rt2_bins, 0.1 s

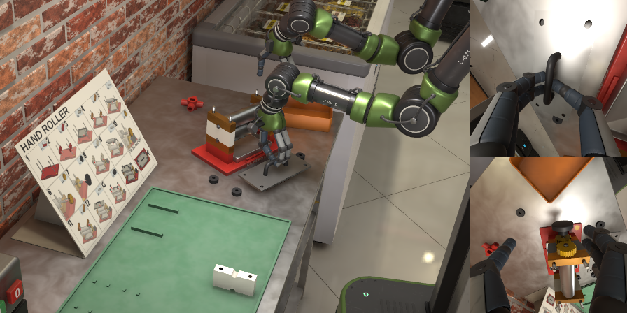R 556 -185 1013, 0 -1 -100, -75 66 -1, 106, tips 0 -62 145, 12 61 146, -12 61 147. L 521 75 900, -27 22 -94, 71 -61 -35, 6, tips 0 12 145, 12 -11 146, -12 -11 146. Base. Camera 531 1581 1859, 6 -84 -54, -99 -11 7

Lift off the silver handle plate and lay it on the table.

0 128 128 128 128 128 128 41 128 128 128 128 128 128 128 128 128 128 128 128 128 128 128 255 128 128 128 128 128 128 128 128 128 128 128 128
